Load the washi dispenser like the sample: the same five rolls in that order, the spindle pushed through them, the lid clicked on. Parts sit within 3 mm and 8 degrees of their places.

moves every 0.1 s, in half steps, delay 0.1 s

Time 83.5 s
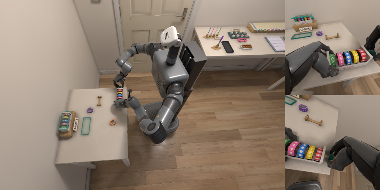C560 R456768431515596479404520519025t517527623i526569624m506569624r487540566e490742522 L459772395495587550598494521028t516484623i526424625m506455563r486458556e520686306

Rt500502500i500497500m500497500r500500501
Rt500496501i500497501m500496501r500500501
Ri500502501m500497501
Rm500496501
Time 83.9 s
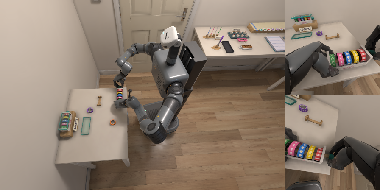C560 R456768431515596479404520519020t517529623i525566625m506565624r487540566e490742522 L459772395495587550598494521028t516484623i526424625m506455563r486458556e520686306

Rm500495500
Rm500495500
Rm500494500
Rm500494500
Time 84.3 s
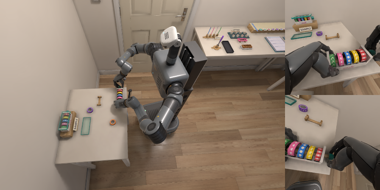C560 R456768431515596479404520519021t517526624i525567625m506560625r487540566e490742522 L459772395495587550598494521028t516484623i526424625m506455563r486458556e520686306

Rm500494500
Rt500503500i500498500m500498499
Rt501516496i499491498m500494496r500500499
Rt503528491i499485496m500489493r500500497
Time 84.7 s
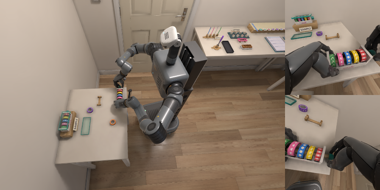C560 R456768431515596479404520519018t517526624i525567625m506554625r487540566e490742522 L459772395495587550598494521028t516484623i526424625m506455563r486458556e520686306

Rt504532487i499483494m500485492
Rt503522492i499486495m500492496r500500497
Rt503520493m500497499r500500497
Rt503522491i499483494
